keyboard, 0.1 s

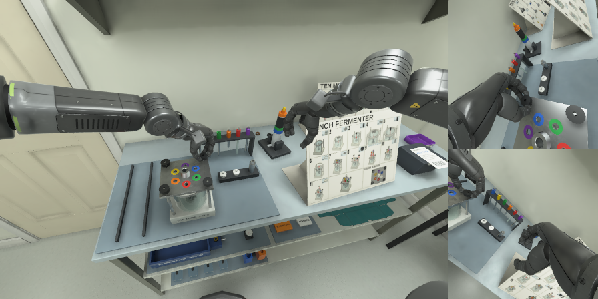R 201 309 378, 0 100 0, -38 0 93, 40, tips 15 19 124, 24 74 125, 7 74 125, -10 40 66, -21 39 60. L -67 402 405, 0 100 0, -61 0 -79, 18, tips 15 -29 124, 24 -63 126, 6 -61 125, -10 -43 56, -22 -42 51. Base. Head -13 41. Camera 1402, 0 68 73, 100 -1 0

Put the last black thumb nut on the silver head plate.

L> x10 thumb -1 11 3 index 1 -5 1 middle 0 -4 2
